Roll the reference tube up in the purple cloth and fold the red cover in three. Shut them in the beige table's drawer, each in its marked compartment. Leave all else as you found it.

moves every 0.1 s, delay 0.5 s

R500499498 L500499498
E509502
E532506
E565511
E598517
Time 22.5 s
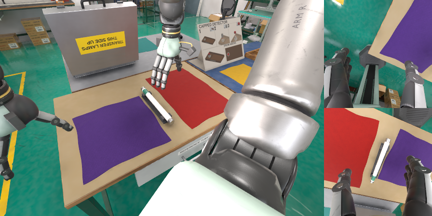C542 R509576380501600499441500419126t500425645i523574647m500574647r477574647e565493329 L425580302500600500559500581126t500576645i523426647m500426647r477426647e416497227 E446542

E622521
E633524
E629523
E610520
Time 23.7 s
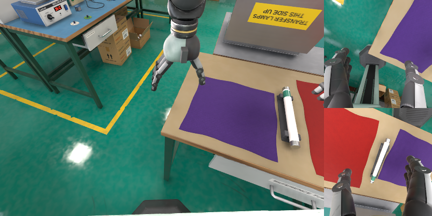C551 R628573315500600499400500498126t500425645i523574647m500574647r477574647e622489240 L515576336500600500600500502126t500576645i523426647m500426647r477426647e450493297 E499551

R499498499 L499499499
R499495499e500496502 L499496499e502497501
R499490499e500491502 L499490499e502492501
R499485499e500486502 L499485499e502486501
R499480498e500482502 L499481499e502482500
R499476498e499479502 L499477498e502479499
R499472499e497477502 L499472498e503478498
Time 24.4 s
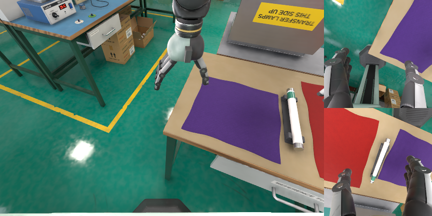C552 R629572313500600499400500499126t500425645i523574647m500574647r477574647e622489239 L516576336500600500600500501126t500576645i523426647m500426647r477426647e451493298 E500552

R499475499e498479503 L499475499e502480499
R499478499e500480503 L499479499e502481500
R499480499e500480502 L499481499e502481501
R499481499e501480502 L499481499e502481501
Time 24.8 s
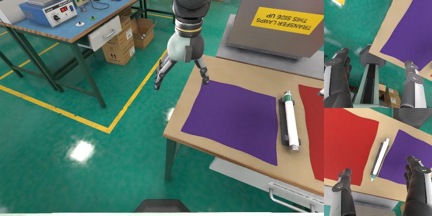C552 R629572313500600499400500499126t500425645i523574647m500574647r477574647e622489238 L516576336500600500600500501126t500576645i523426647m500426647r477426647e451493298 E500552

R499480499e501480502 L499480499e502481501
R499478499e500480502 L499478498e502480500
R499478499e500480502 L499479498e502481500
R499478498e500480502 L499479499e502481500
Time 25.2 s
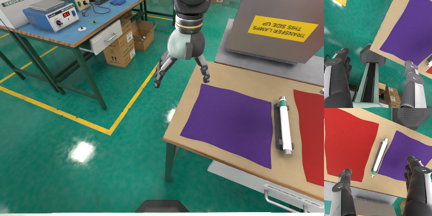C552 R629570313500600499400500499126t500425645i523574647m500574647r477574647e621488239 L516574336500600500600500501126t500576645i523426647m500426647r477426647e451492297 E500552

R499480499e500480502 L499480499e502481501
R499480499e500480503 L499480499e501481501
R499479499e500480502 L498479499e501481501
R498478499e500480502 L498479499e502480500
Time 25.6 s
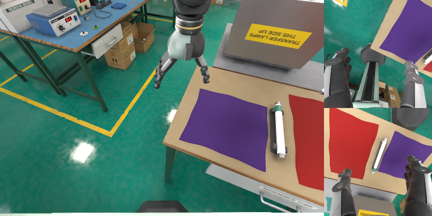C552 R629571313500600499400500499126t500425645i523574647m500574647r477574647e621488238 L516575336500600500600500501126t500576645i523426647m500426647r477426647e451492297 E500552

R498478498e500480502 L499479498e502480500
R499479498e500480502 L499479498e502481501
R499479499e500480503 L499479499e502481501
R499479499e500480503 L499480499e502481501
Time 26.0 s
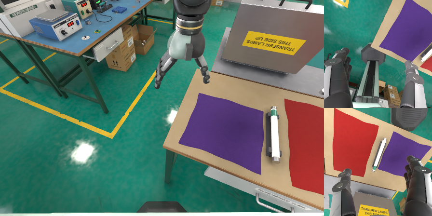C552 R629571313500600499400500499126t500425645i523574647m500574647r477574647e621488239 L516575336500600500600500501126t500576645i523426647m500426647r477426647e451492297 E500552

R499478499e500480502 L499479499e502480500
R499479499e501480502 L499480498e502480501
R498483498e503482503 L498483498e501482503
R498489498e502487503 L498489499e501488503
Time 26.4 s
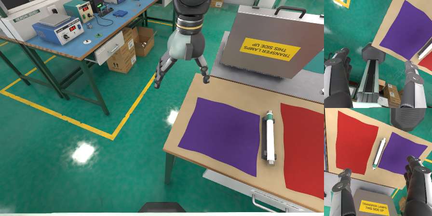C552 R629571313500600499400500499126t500425645i523574647m500574647r477574647e621488238 L516575336500600500600500501126t500576645i523426647m500426647r477426647e451492297 E500552

R499494499e501494503 L499494499e502495501
Re500499503 L499498499
hold
hold
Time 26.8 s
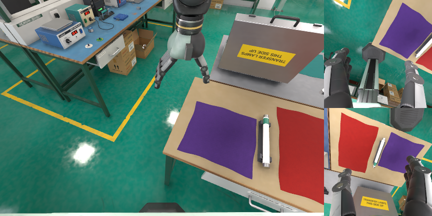C552 R629571313500600499400500499126t500425645i523574647m500574647r477574647e621488238 L516575336500600500600500501126t500576645i523426647m500426647r477426647e451492297 E500552

hold
B500499498
B501497489
B503493474
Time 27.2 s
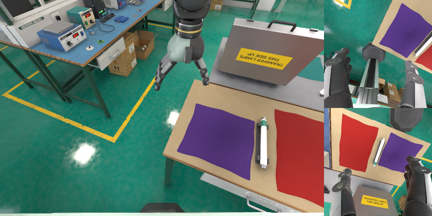C552 R629573313500600499400500499126t500425645i523574647m500574647r477574647e622489239 L516577336500600500600500501126t500576645i523426647m500426647r477426647e451493298 E500552

B505489458
B506485446
B507482436
B507481434
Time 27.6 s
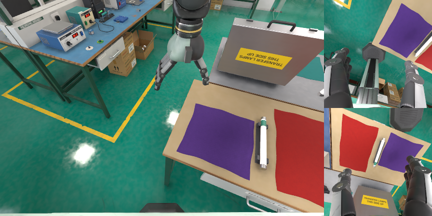C552 R629572313500600499400500499126t500425645i523574647m500574647r477574647e622489239 L516576336500600500600500501126t500576645i523426647m500426647r477426647e451493298 E500552

B507481433
B506483437
B505486447
B504489461
